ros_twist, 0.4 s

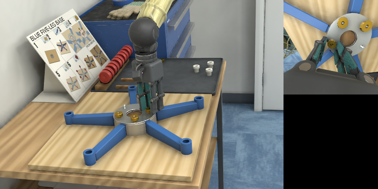R 684 -73 92, -1 0 -100, 83 -55 -1, 32. Base. Camera 481 1058 657, 18 -89 -42, -98 -15 -10

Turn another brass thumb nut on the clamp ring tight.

twist: {linear: {x: 0.014, y: 0.018, z: 0.000}, angular: {x: 0.00, y: 0.00, z: 0.00}}
gripper: {position: 0.032}
cmd_vel: {linear: {x: 0.000, y: 0.000}, angular: {z: 0.000}}
